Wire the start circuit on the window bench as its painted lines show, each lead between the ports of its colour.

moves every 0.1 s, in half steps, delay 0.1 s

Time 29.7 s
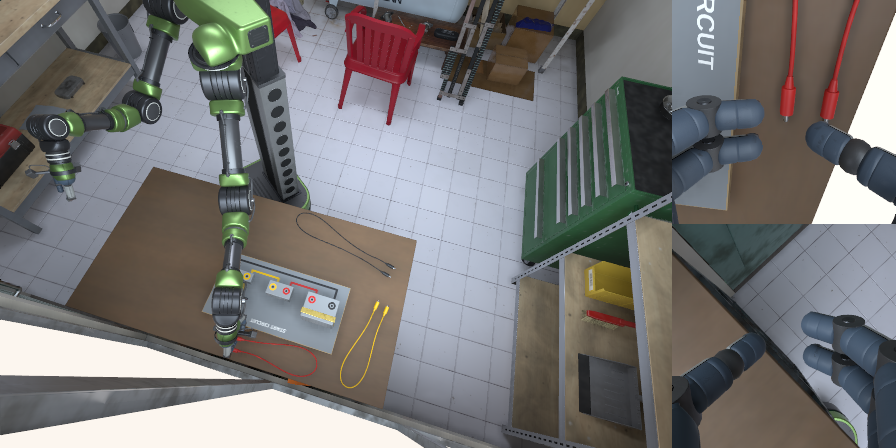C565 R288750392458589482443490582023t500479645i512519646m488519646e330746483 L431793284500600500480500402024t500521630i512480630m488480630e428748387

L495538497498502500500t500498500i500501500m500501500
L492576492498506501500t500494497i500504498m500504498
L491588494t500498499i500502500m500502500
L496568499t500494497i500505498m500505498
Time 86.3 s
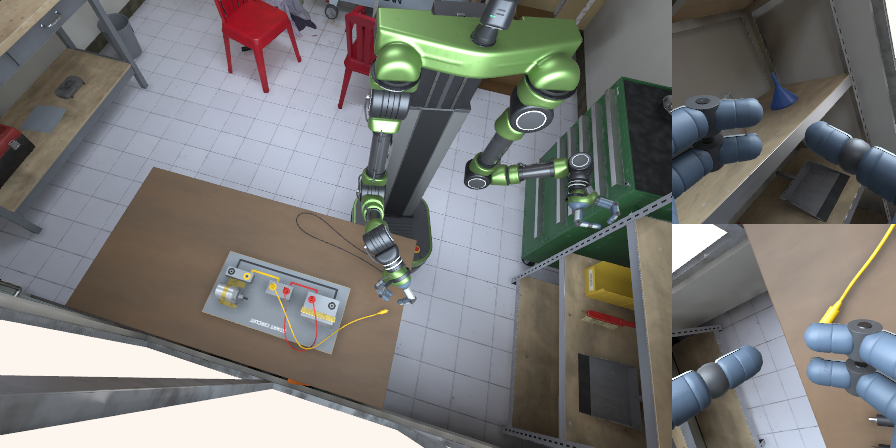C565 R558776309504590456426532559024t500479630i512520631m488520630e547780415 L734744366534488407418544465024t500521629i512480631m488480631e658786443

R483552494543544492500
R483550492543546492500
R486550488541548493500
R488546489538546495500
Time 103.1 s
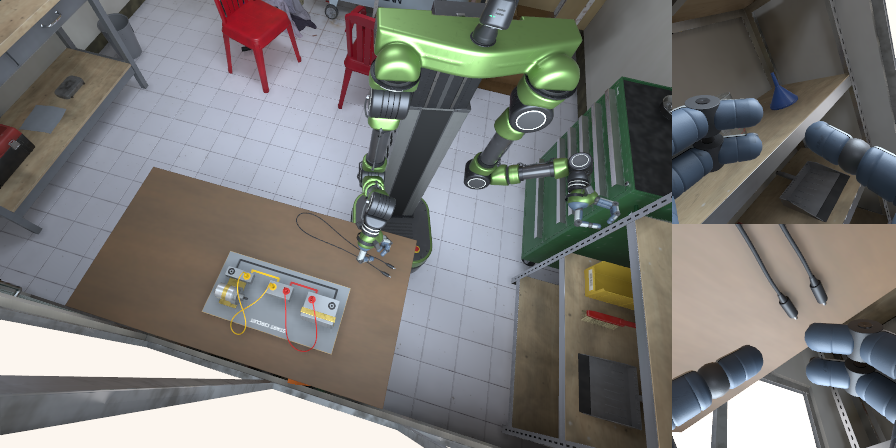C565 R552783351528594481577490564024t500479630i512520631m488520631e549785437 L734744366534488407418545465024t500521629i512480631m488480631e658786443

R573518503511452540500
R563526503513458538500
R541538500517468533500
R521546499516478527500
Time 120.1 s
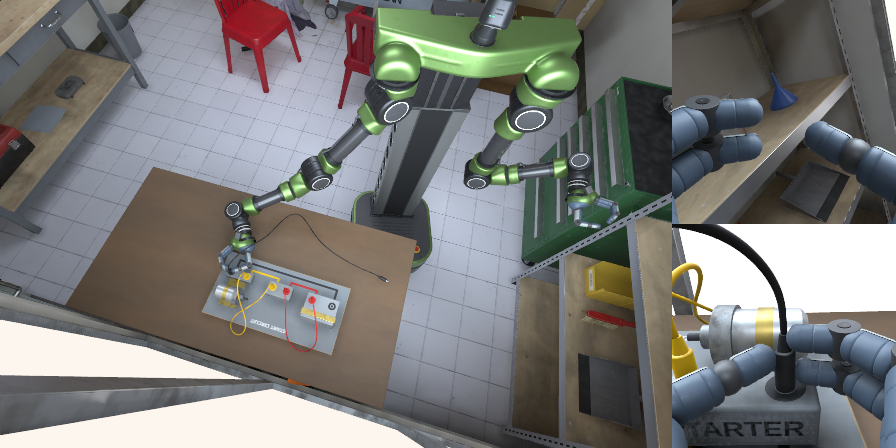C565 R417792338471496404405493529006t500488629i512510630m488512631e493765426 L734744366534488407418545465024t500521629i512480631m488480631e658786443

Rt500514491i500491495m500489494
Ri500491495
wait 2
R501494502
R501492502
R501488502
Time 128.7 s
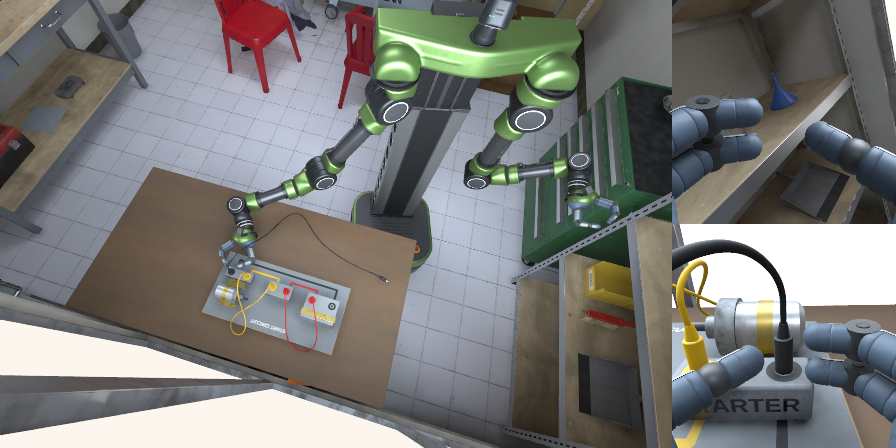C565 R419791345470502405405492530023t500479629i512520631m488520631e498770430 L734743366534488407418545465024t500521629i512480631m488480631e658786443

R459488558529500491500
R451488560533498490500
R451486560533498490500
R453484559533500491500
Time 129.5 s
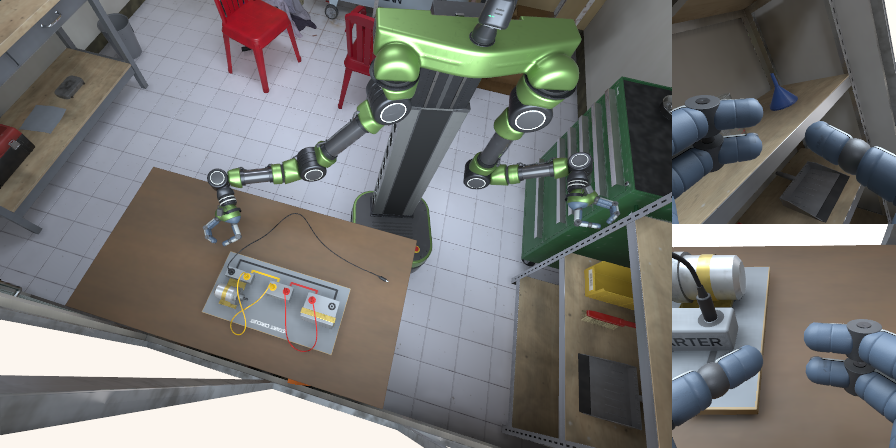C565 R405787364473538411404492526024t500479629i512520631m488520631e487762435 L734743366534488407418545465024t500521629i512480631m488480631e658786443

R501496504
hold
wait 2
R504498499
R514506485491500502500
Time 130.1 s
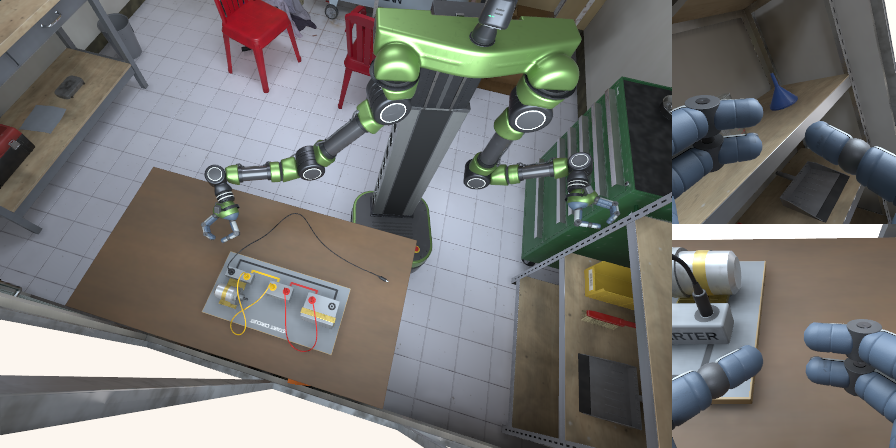C565 R404786365473539412404492526024t500479629i512520631m488520631e487762435 L734743366534488407418545465024t500521629i512480631m488480631e658786443

R525516465482500506500
R539522450471500509500
R549518440467502510500
R556514439462502511500
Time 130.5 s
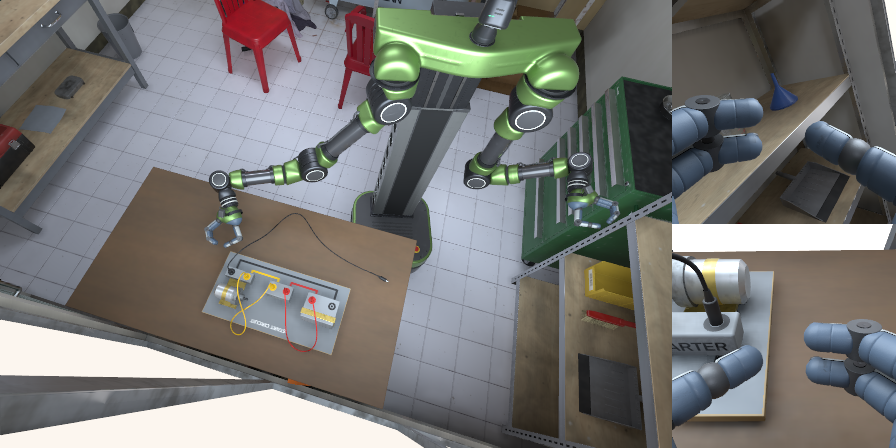C565 R409789358472527408404492527024t500479629i512520631m488520631e493766433 L734743366534488407418545465024t500521629i512480631m488480631e658786443

R555510441462500511500
R544510447467500509500
R530508452474500506500
R515506456483500504500
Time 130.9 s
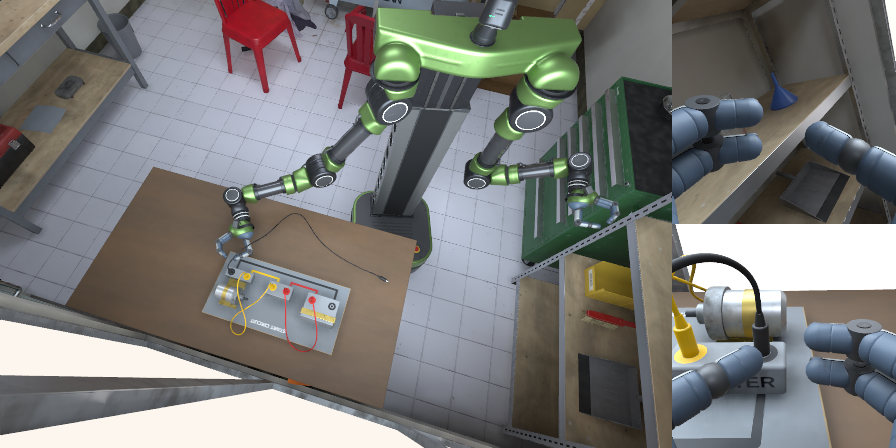C565 R417791347470505405405492529024t500479629i512520631m488520631e498769430 L734744366534488407418545465024t500521630i512480631m488480631e658786443

R504504460
R496502466
R496500474
R497500485
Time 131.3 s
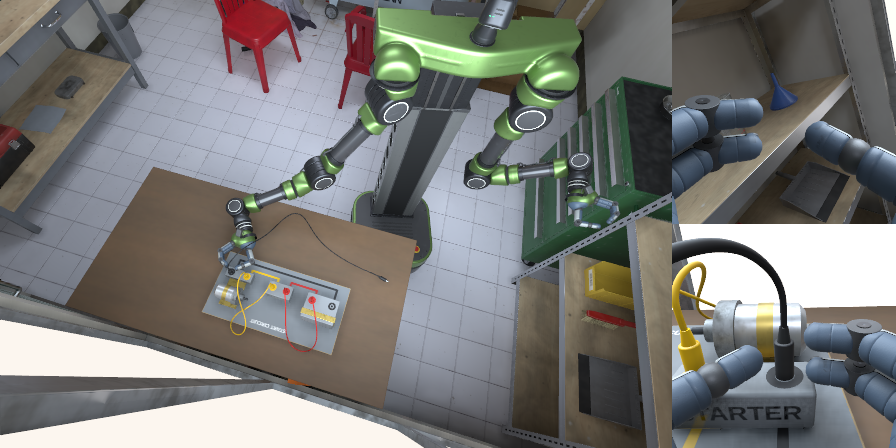C565 R418792340470499404405492530024t500479629i512520631m488520631e495766427 L734744366534488407418545465024t500521629i512480631m488480631e658786443

hold
hold
hold
Rt500504500i500495500m500495500
Rt500505500
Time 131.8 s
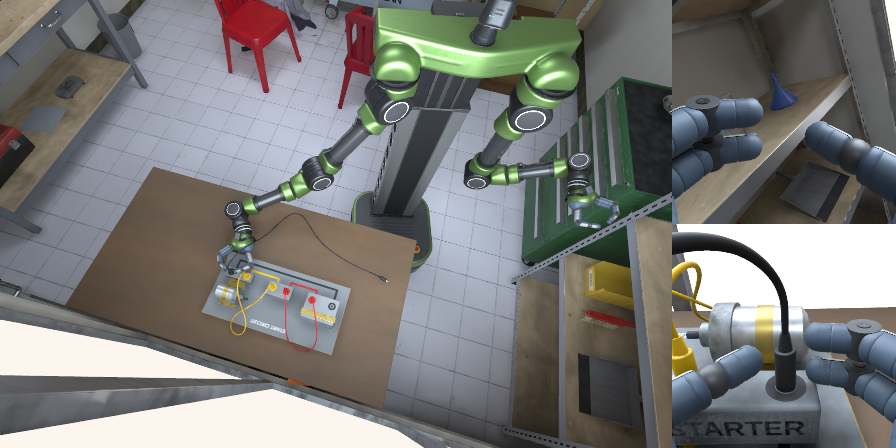C565 R417792338470499404405492530023t500479629i512520631m488520631e494766426 L734743366534488407418545465024t500521629i512480631m488480631e658786443

Rt500505500i500495500m500494500
Rt500505500i500495500m500494500
Rt500505500i500495500m500494500
Rt500505500i500495500m500499499
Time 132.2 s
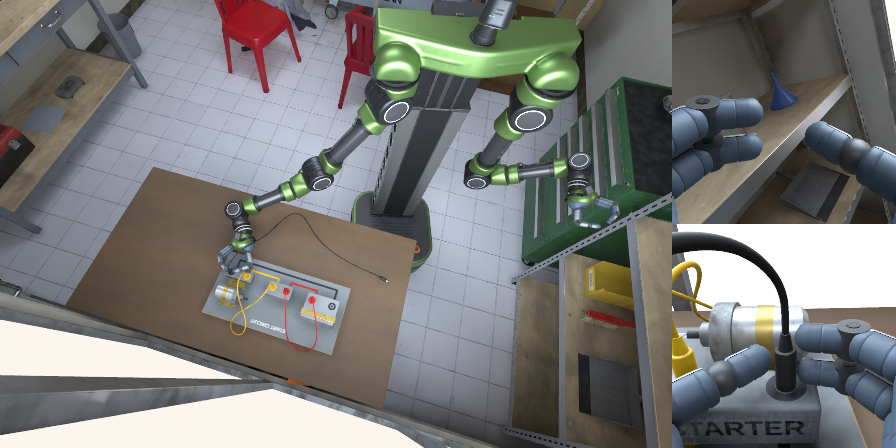C565 R417792338470499404405492530010t500486629i512513631m488513631e494766426 L734744366534488407418545465024t500521629i512480631m488480631e658786443

Rt500501500i500495500
Ri500499500m500498499
Rt500506496i500496497m500494497
Rt500511493i500493495m500490496
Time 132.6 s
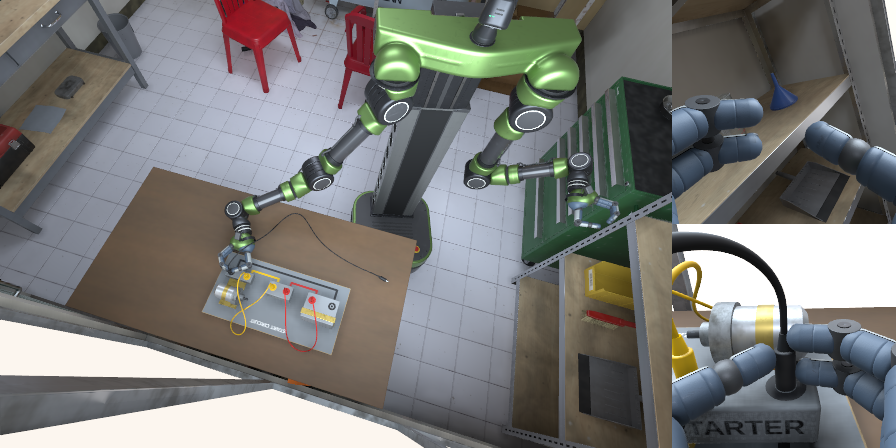C565 R417792338470499404405492530007t500487630i512510631m488512631e494766426 L734744366534488407418545465024t500521629i512480631m488480631e658786443

Rt500514491i500490494m500488494
hold
hold
R501502502
R501508502
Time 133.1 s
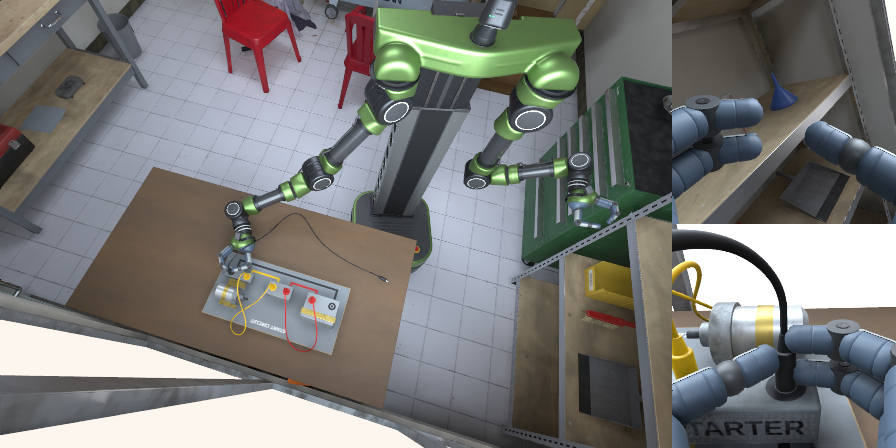C565 R417792338470499405405492530004t500489629i512509630m488511630e494766426 L734744366534488407418545465024t500521629i512480631m488480631e658786443

R501512502
R501516502
R501520502
R501522502
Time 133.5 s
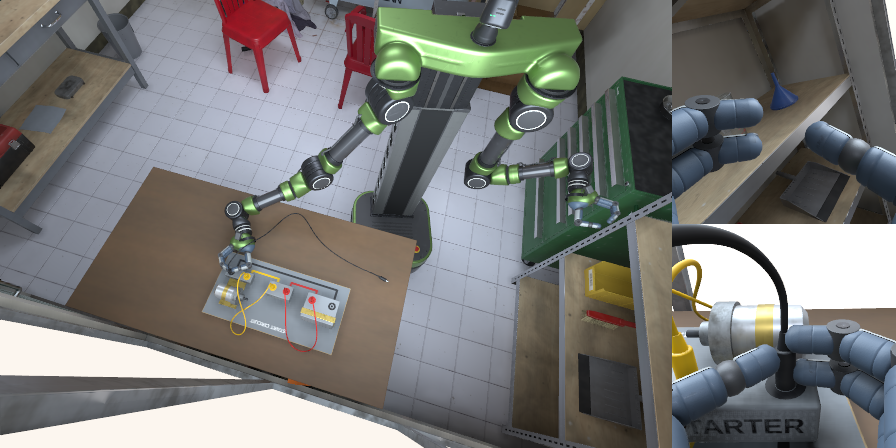C565 R418793338470498405405492530004t500489628i512510630m488511631e493765426 L734744367534488407418544465024t500521629i512480631m488480631e658786443

hold
R501518502
R502510500
R502504499
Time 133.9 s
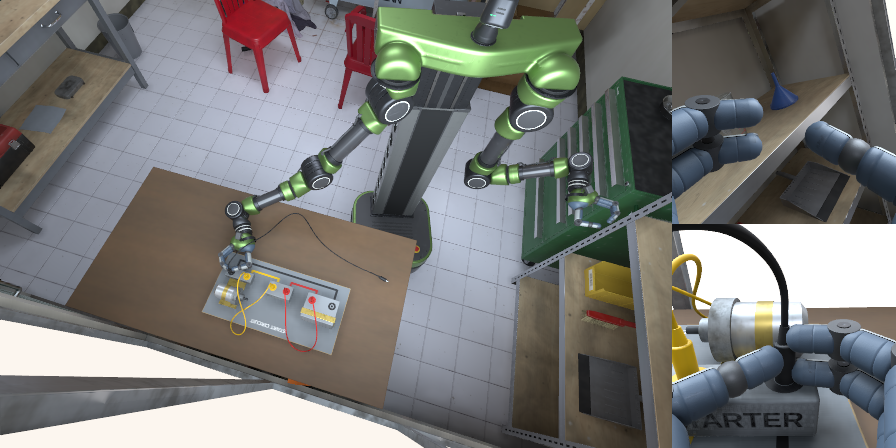C565 R418793339470498404405492530002t500491627i512510631m488511631e493765426 L734744367534488407418544465024t500521630i512480631m488480631e658786443

R500500498
R500496498
hold
hold
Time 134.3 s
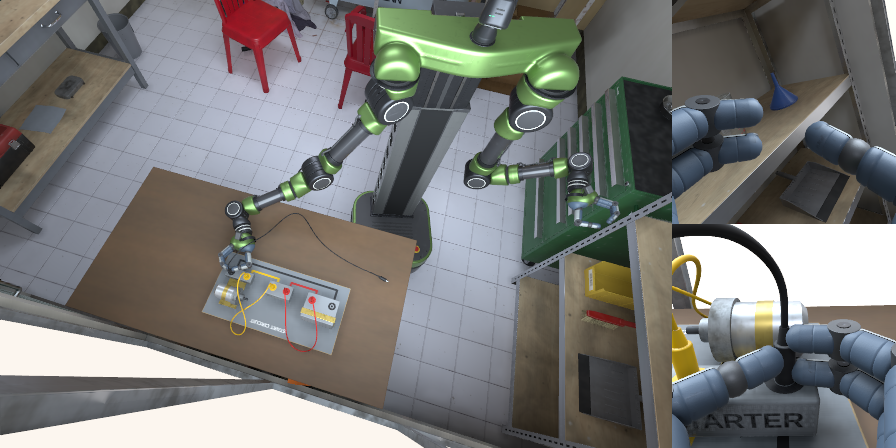C565 R418793339470499404405492530002t500491627i512510631m488511631e494766426 L734744366534488407418545465024t500521629i512480631m488480631e658786443

hold
R500496498
R500494498
hold
hold
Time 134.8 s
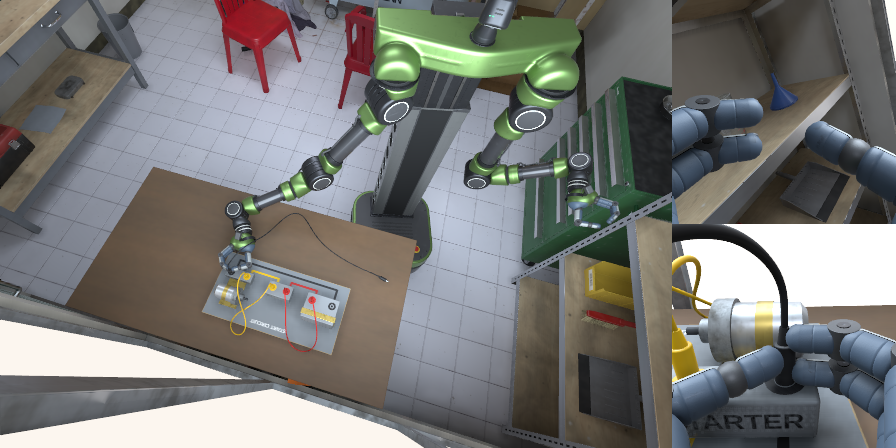C565 R417793339470499404405492530002t500491627i512510631m488511631e494766426 L734743366534488407418545465024t500521629i512480631m488480631e658786443

R502496499t500508496i500492496m500492496
R502496500t500503499i500497499m500497499
R506494510t500499500i500501500m500501500
R509490521500500502500t500498500i500502500m500502500
R509488533501500502500t500496500i500504500m500503500
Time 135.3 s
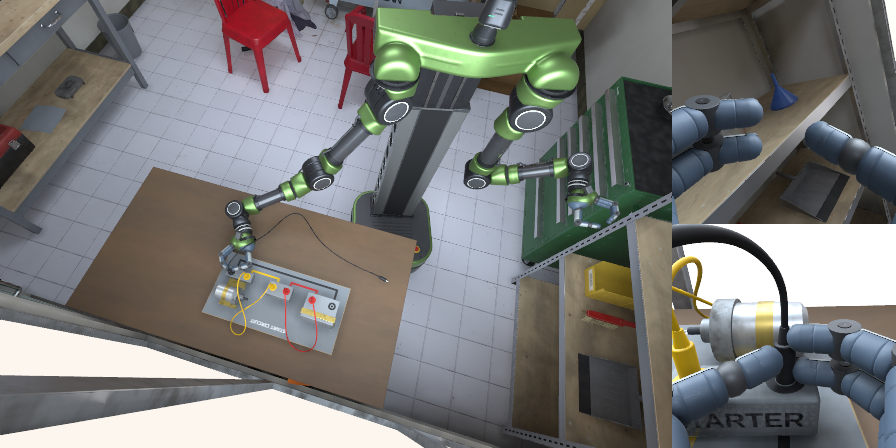C565 R418792340470499404405492529004t500490627i512511631m488512631e496767427 L734743366534488407418545465024t500521629i512480631m488480631e658786443

R504486542506500499500t500495501i500506500m500504500
R492488550514500495500t500492501i500508499m500507499
R477488554520500493500t500493501
R461490559529500492500t500495502i500504500m500504500
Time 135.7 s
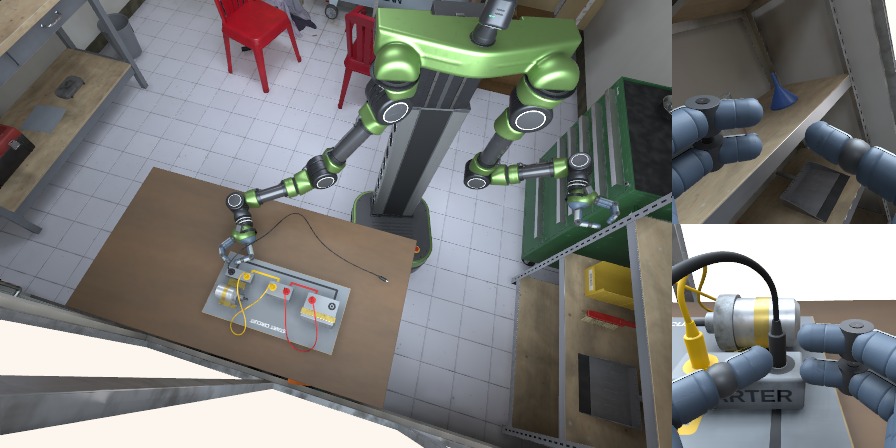C565 R417791348470507405405492529019t500482628i512518630m488518630e498769431 L734744366534488407418545465024t500521629i512480631m488480631e658786443

R452488561533500491500t500497501
R450486562535500490500
R453482559533500490500
R463476553529500491500
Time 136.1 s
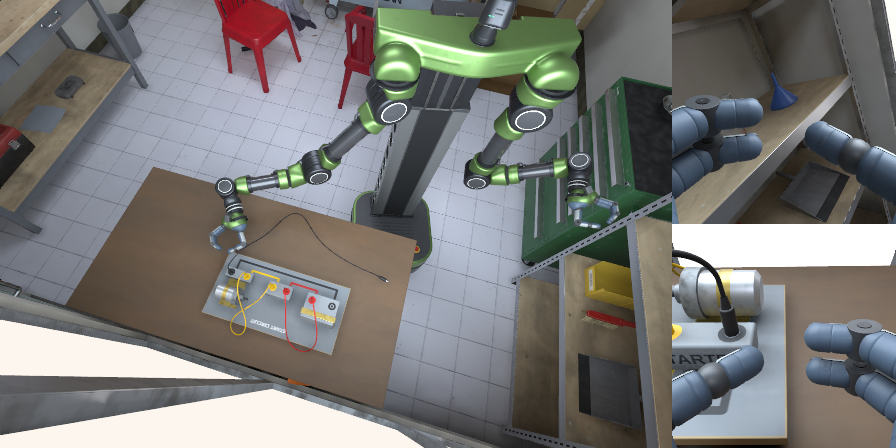C565 R408789359472528408404492527023t500479629i512520631m488520631e491765434 L734743366534488407418545465024t500521629i512480631m488480631e658786443

R474474547524500493500
R486478532515500496500
hold
hold
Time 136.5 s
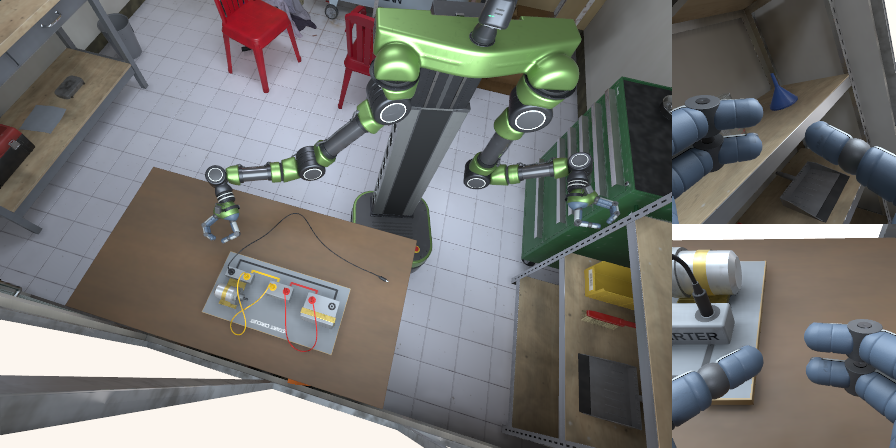C565 R404786365473539412404492526023t500479629i512520631m488520631e487762435 L734743366534488407418545465024t500521629i512480631m488480631e658786443

hold
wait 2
L485500492498506501500
L465498483493514502500
L435496470489526503500
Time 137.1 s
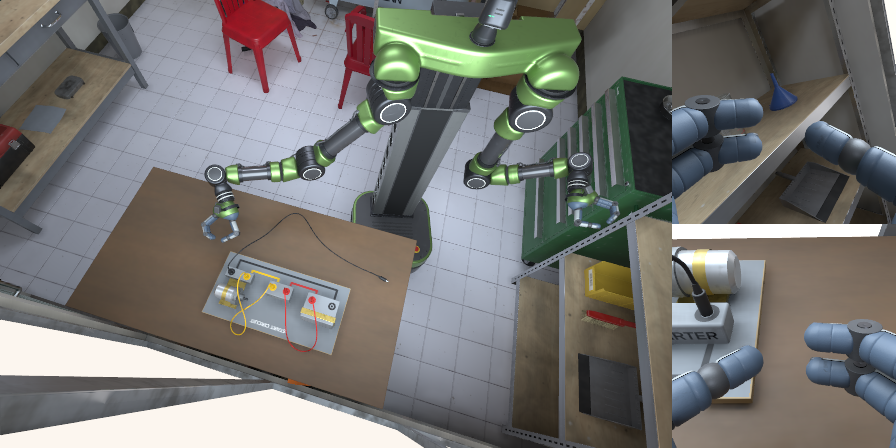C565 R404786365473539412404492526023t500479629i512520631m488520631e487762435 L732743365532488406417544466024t500521629i512480631m488480631e657786443

L412492462486534505500
L389490457486542505500
L376488458485546504500
L367486464486550505500
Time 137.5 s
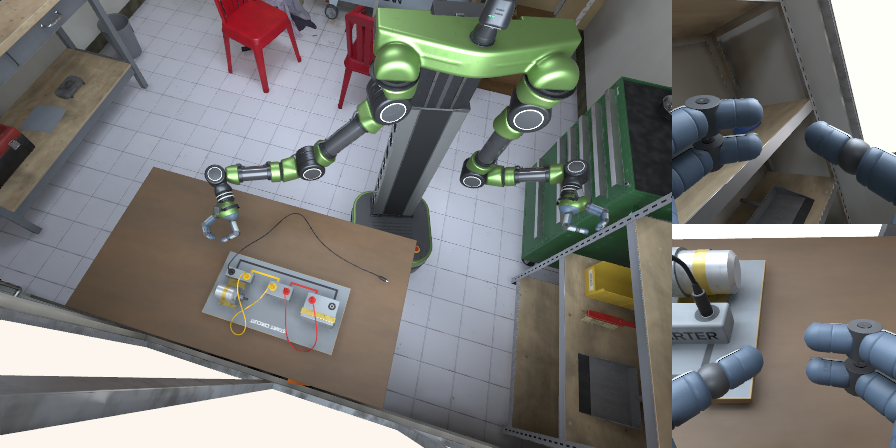C565 R404786365473539412404492526023t500479629i512520631m488520631e487762435 L715742358512481403410540481024t500521629i512480631m488480631e653786445

L363484471489550503500
L361484479491550502500
L362484485494550501500
L360484493495550497500
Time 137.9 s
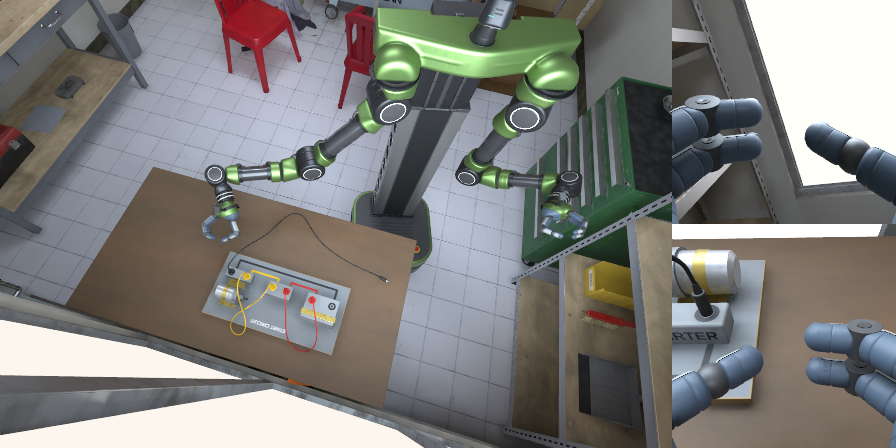C565 R404786365473539412404492526023t500479629i512520631m488520631e487762435 L689739353483474405407537506024t500521630i512480631m488480631e651785448

L360486501498548493500
L360488509498548489500
L360488518501548486500
L362490526502548484500
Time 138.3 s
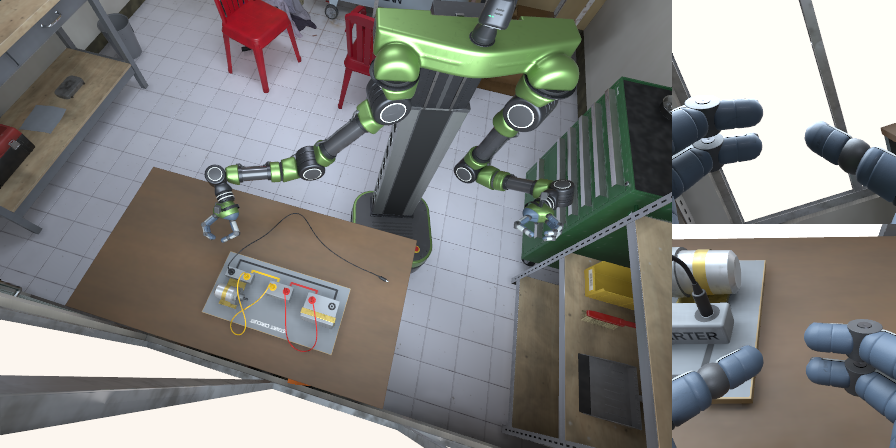C565 R404786365473539412404492526023t500479629i512520631m488520631e487762435 L662737353455474414415541532024t500521630i512480631m488480631e652785451

L369490532502546484500
L389492535499538485500
L414494533501530488500
L449498523500520492500
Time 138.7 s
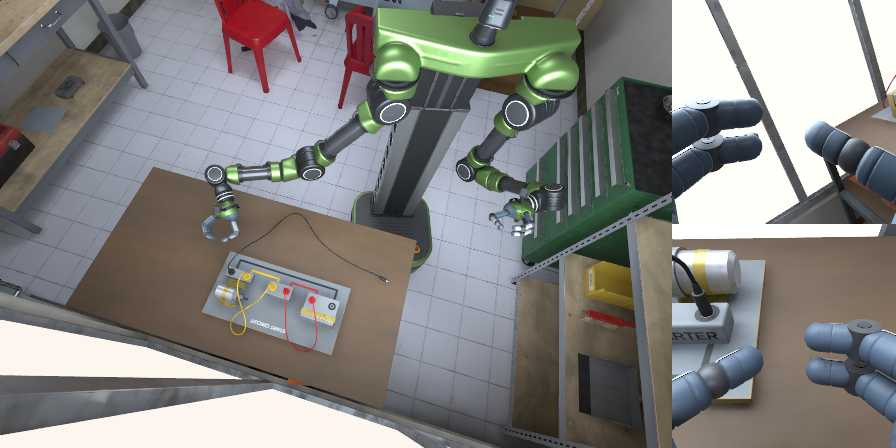C565 R404786365473539412404492526023t500479629i512520631m488520631e487762435 L639735358433480429430548553024t500521629i512480631m488480631e654785452

L479498511
hold
hold
hold
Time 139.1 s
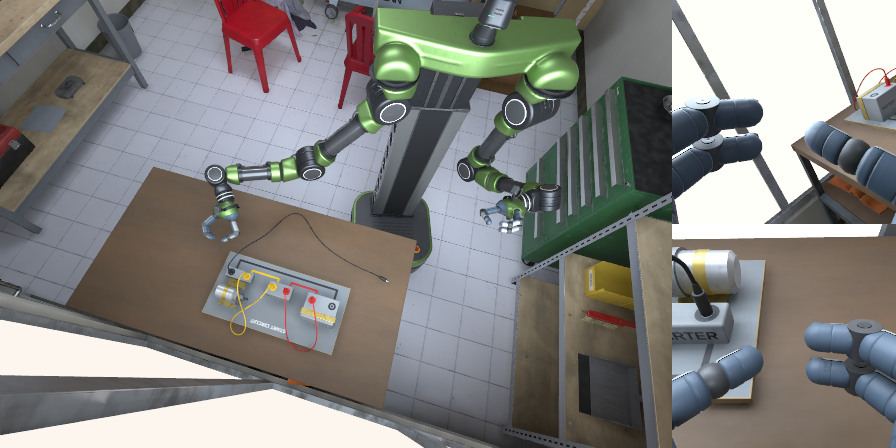C565 R404786365473539412404492526023t500479629i512520631m488520631e487762435 L634735360428482433435550557024t500521629i512480631m488480631e655785451

hold
hold
L506502501
hold
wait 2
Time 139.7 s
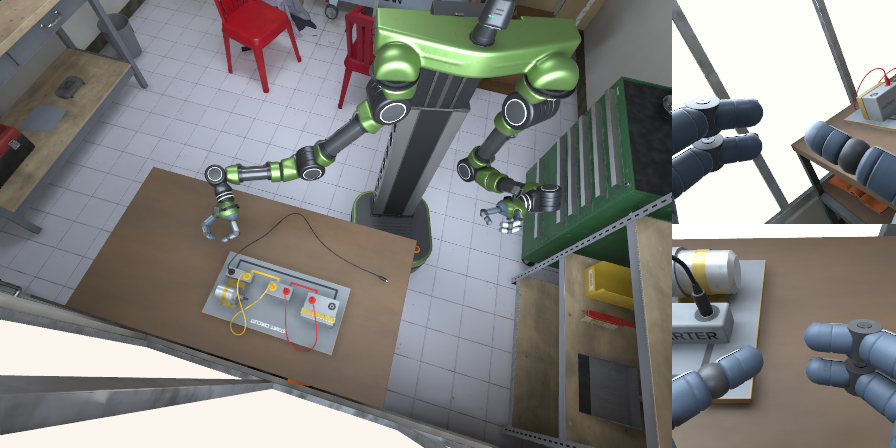C565 R404786365473539412404492526023t500479629i512520631m488520631e487762435 L634735360428482434435550557024t500521629i512480631m488480631e655786451

hold
B502505496
B505513490
B509524481
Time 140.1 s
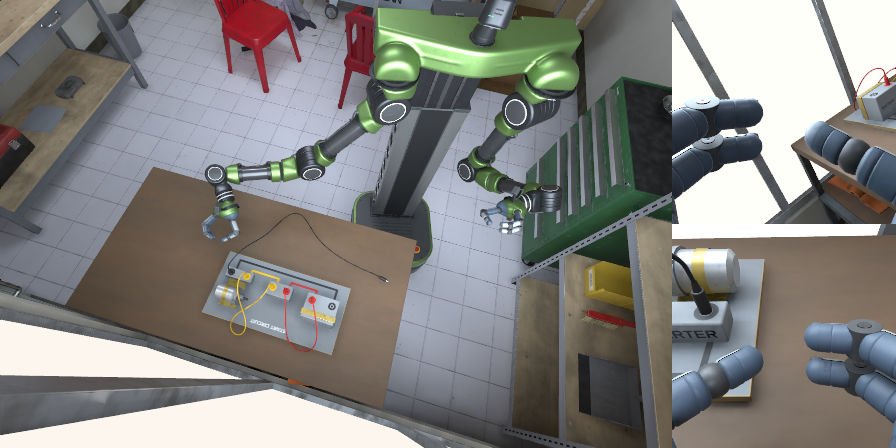C565 R404787367472539412404492528023t500479629i512520631m488520631e489762436 L634735359427482435436550558024t500521629i512480631m488480631e657785449

L511500498500500500500 B513534474
B517543467
B520550461
B522555456
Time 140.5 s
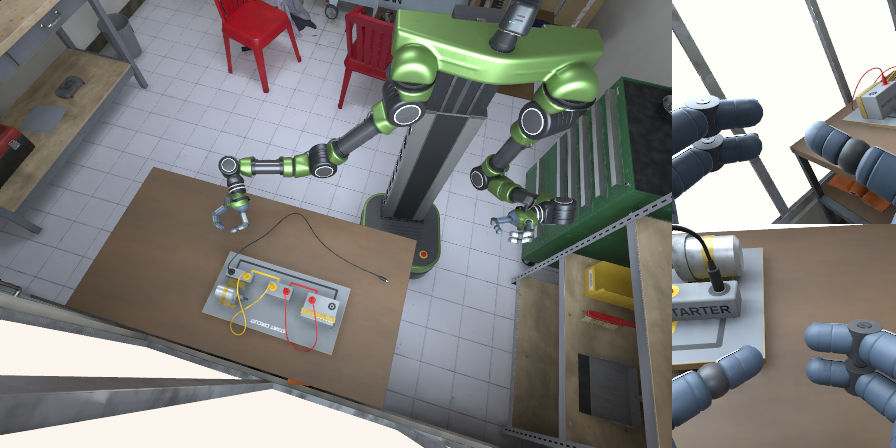C565 R414786378464539416407492536023t500479629i512520631m488520631e505763439 L643735349421482442442550564024t500521629i512480631m488480631e673786436

B524559452
L500500502 B525561451
B526562450
B525561451
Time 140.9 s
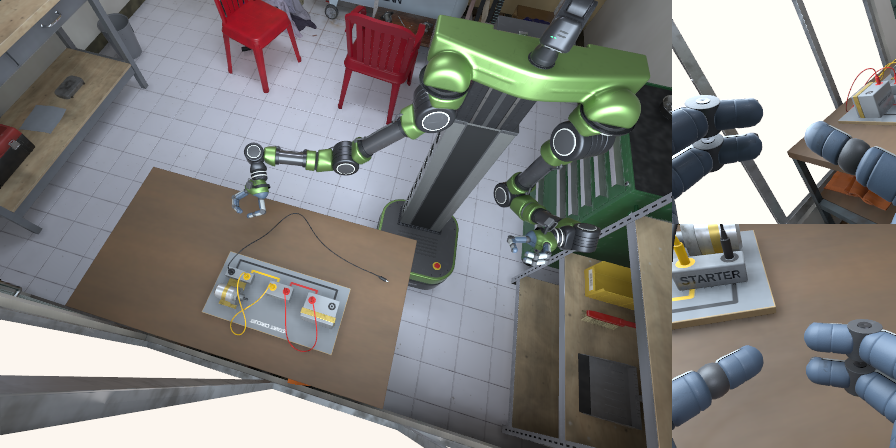C565 R429786395452539422414492550023t500479629i512520631m488520631e527762442 L650735332413482454452550572024t500521629i512480631m488480631e693786414

B524558453
B522553457
B520547462
B516540468
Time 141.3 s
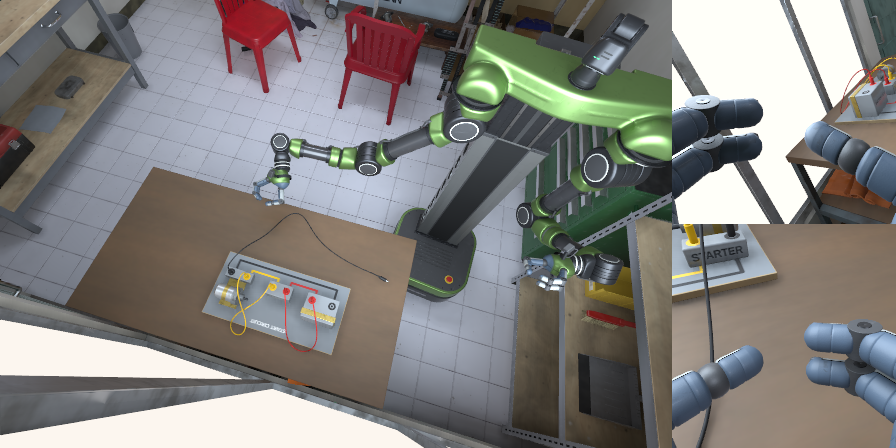C565 R444786407442539429421492561023t500479629i512520631m488520631e547762441 L656735316408482466462550578024t500521629i512480631m488480631e709786392

B512532475
B508522482
B504512490
B503505495
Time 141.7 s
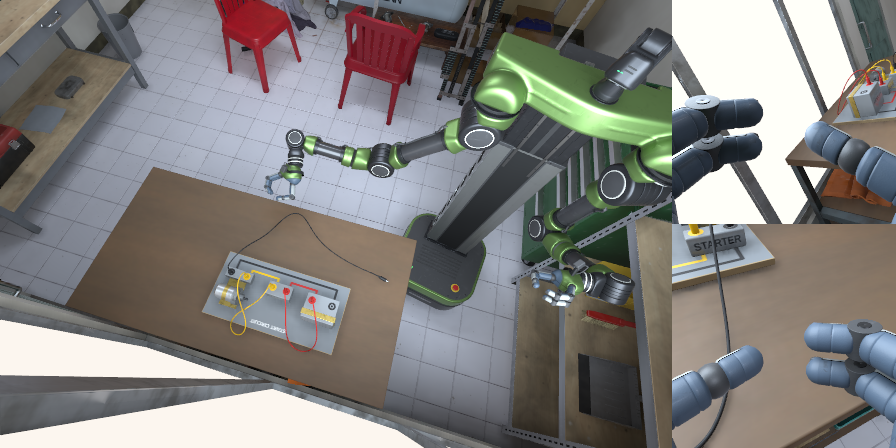C565 R452785412438539432425492565023t500479629i512520631m488520631e556762440 L657735309406482471466550580024t500521629i512480631m488480631e714786382

B507506494
B515513486
B523521478
B531528471
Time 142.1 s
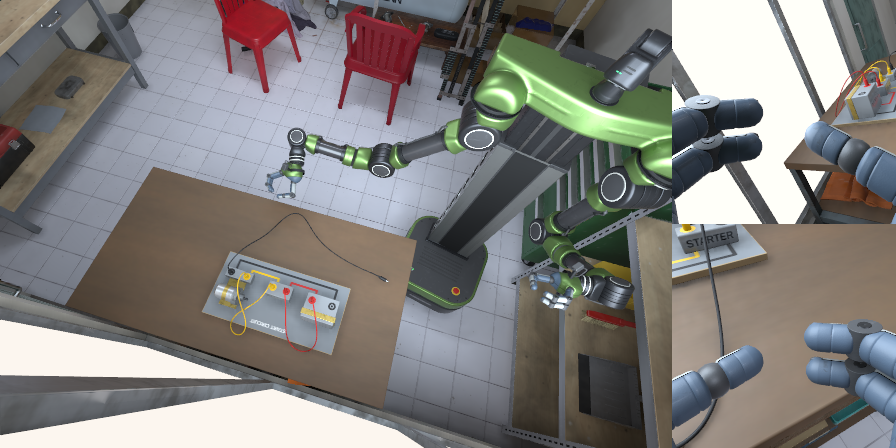C565 R452786415435539435427493568023t500479629i512520631m488520631e559762437 L654735304405482475469551581024t500521629i512480631m488480631e715786373

B538533465
B543537460
B547540456
B549542453
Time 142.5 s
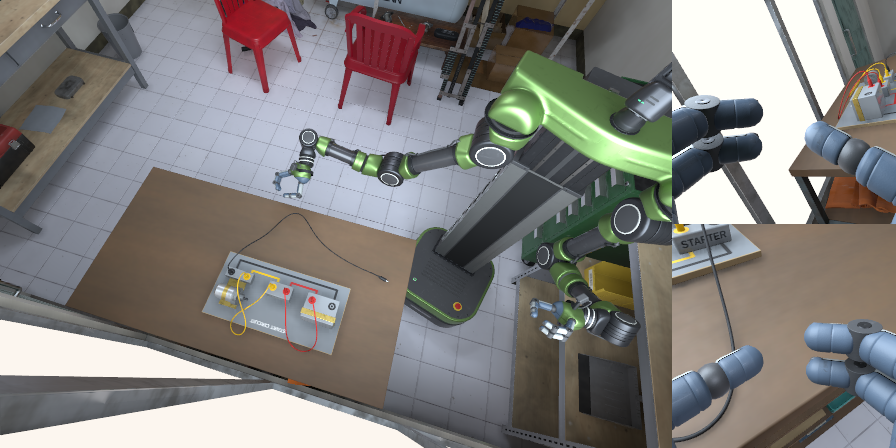C565 R459786416428539443435492576023t500479629i512520631m488520631e567762427 L647735282403482486479550584024t500521629i512480631m488480631e714786345

B551543452
B551544452
B550543453
B547540456
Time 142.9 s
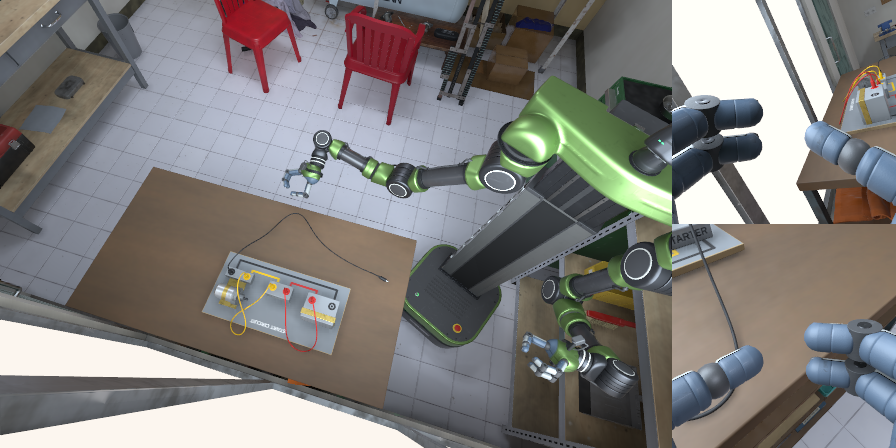C565 R467786419420539454447492584023t500479629i512520631m488520631e576762414 L633735259402482500491550586024t500521629i512480631m488480631e710786312

B543536460
B538532464
B531528470
B524522477
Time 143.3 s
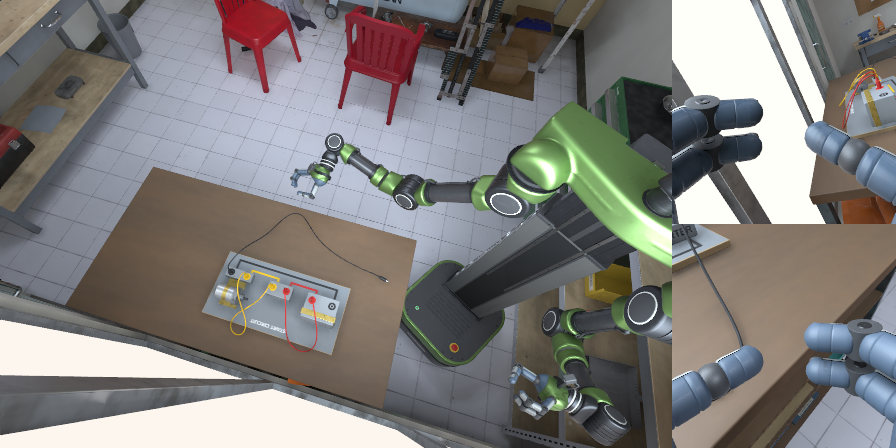C565 R473786420416539463457492590023t500479629i512520631m488520631e581762404 L620735243402482511501550587024t500521629i512480631m488480631e703786287

B516515484
B508507492
hold
hold
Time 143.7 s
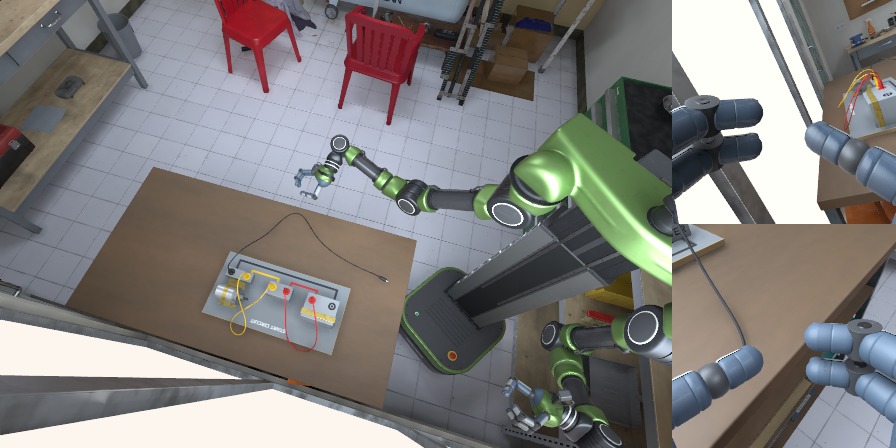C565 R475786420415539465459492591023t500479629i512520631m488520631e582762401 L617735239403482514503550586024t500521629i512480631m488480631e700785281

hold
hold
hold
hold
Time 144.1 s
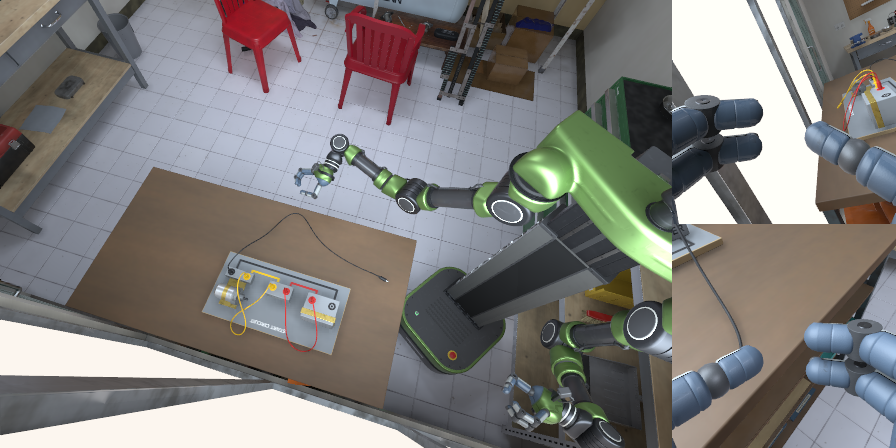C565 R475786420415539465459492591023t500479629i512520631m488520631e582762401 L617735240403482514503550586024t500521629i512480631m488480631e700786281

hold
hold
hold
hold
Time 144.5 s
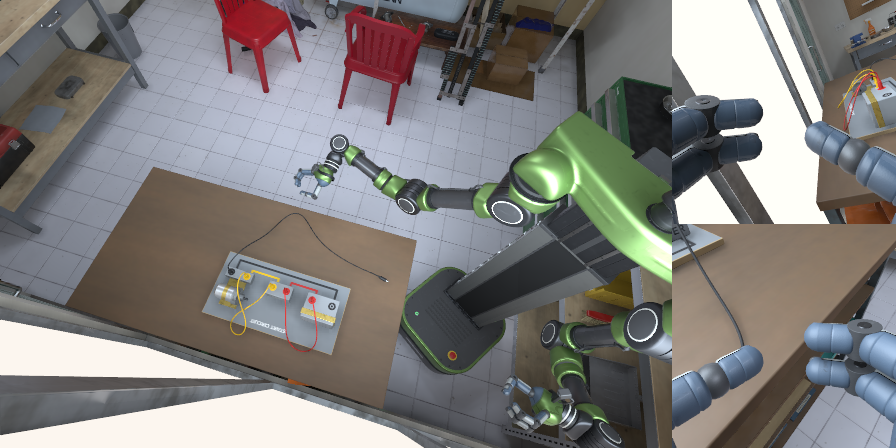C565 R475786420415539465459492591023t500479629i512520631m488520631e582762401 L617735240403482514503550586024t500521629i512480631m488480631e700786281

hold
L502500500
L490506514505506497500
L476514529510510492500
L457526551517514479500
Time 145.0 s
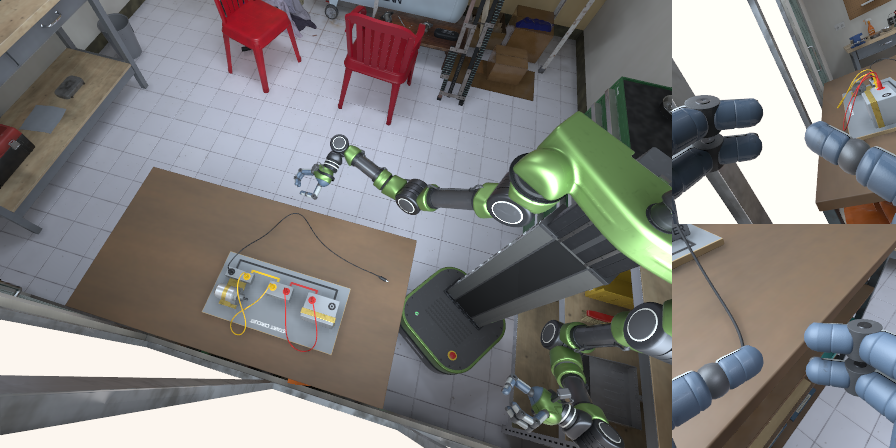C565 R475786420415539465459492591023t500479629i512520631m488520631e582762401 L616736241403483515505549587024t500521629i512480631m488480631e701786281

L440536568524516467500
L426544585529518458500
L419548596530518452500
L416550601525518448500
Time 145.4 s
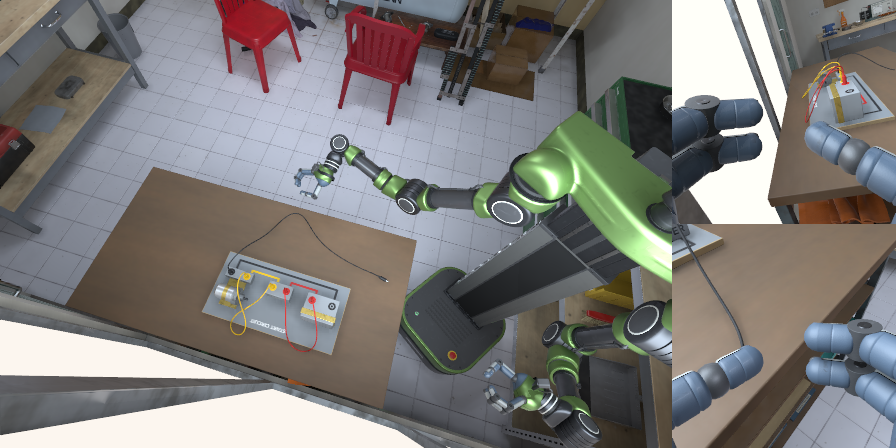C565 R475786420415539465459492591023t500479629i512520631m488520631e582762401 L604743254403500524522532592024t500521629i512480631m488480631e701786277

L415552603521518447500
L416552607515518446500
L418552610511516447500
L423550615504514448500
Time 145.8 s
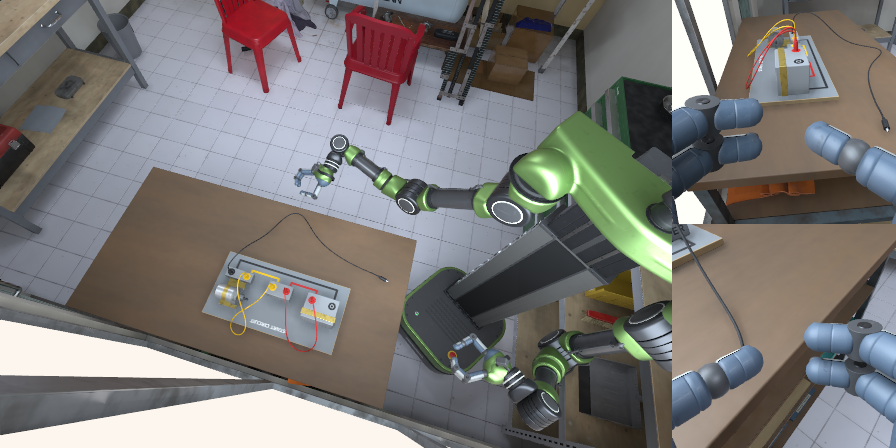C565 R475786420415539465459492591023t500479629i512520631m488520631e582762401 L588753273411527536540510591024t500521629i512480631m488480631e692786270

L427552616498512450500
L432552619491512451500
L436552622487510452500
L439550625483510453500
